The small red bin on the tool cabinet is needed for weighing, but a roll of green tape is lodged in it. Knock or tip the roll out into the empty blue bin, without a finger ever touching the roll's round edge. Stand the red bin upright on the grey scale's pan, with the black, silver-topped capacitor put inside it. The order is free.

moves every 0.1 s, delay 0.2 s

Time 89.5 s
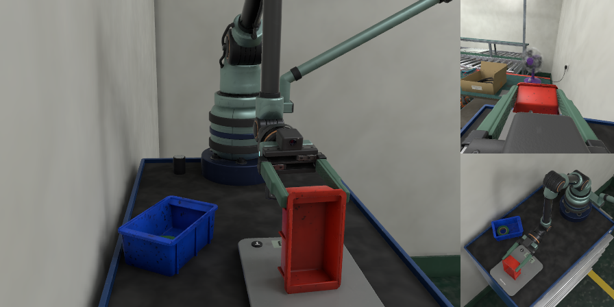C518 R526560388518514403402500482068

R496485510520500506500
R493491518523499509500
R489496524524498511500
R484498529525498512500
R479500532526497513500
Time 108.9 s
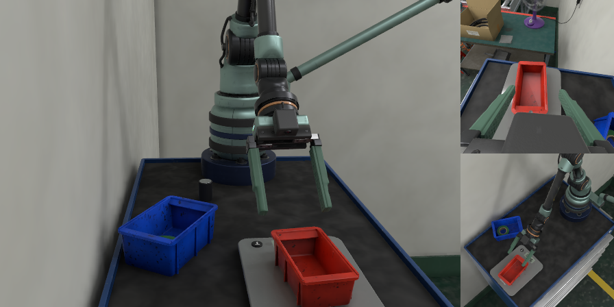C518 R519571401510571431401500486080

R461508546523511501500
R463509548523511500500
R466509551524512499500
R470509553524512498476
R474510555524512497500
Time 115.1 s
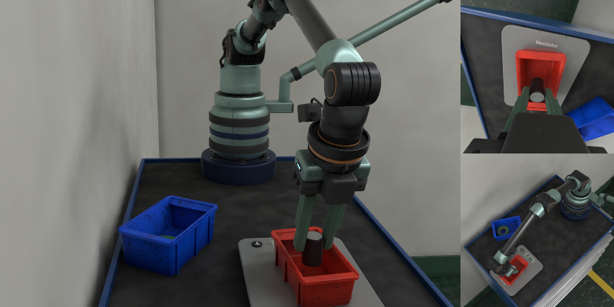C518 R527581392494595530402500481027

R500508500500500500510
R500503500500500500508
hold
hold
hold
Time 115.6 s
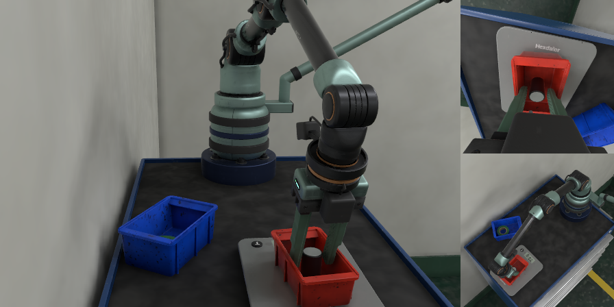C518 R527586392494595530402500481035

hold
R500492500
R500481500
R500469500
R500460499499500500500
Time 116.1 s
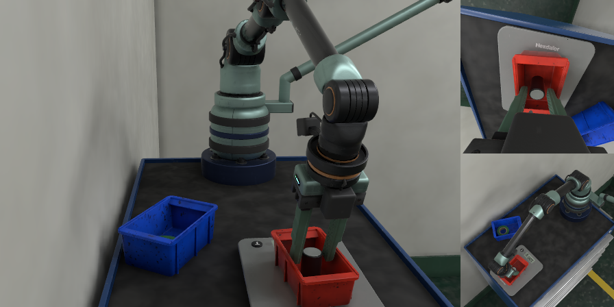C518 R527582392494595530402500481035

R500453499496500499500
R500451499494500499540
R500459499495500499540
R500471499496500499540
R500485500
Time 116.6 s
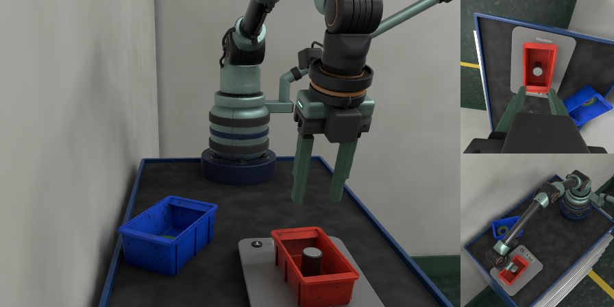C518 R527561391495597524402500481056

hold
hold
hold
hold
hold
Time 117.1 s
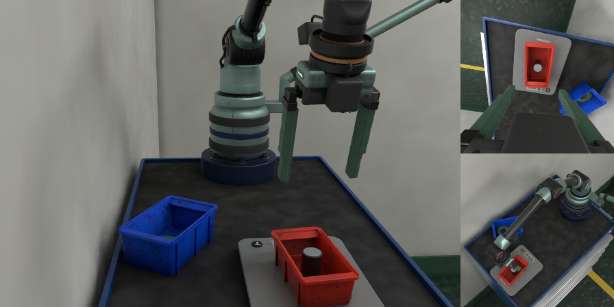C518 R527555391496598521402500481080

hold
hold
hold
hold
hold
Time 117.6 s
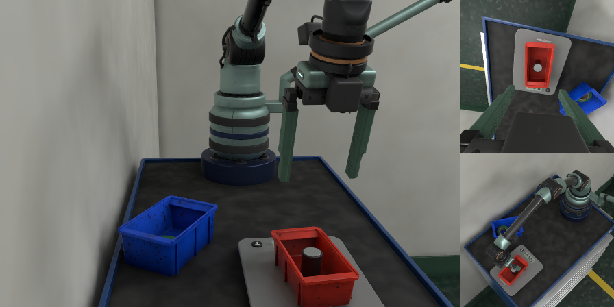C518 R527555391496598522402500481080

done
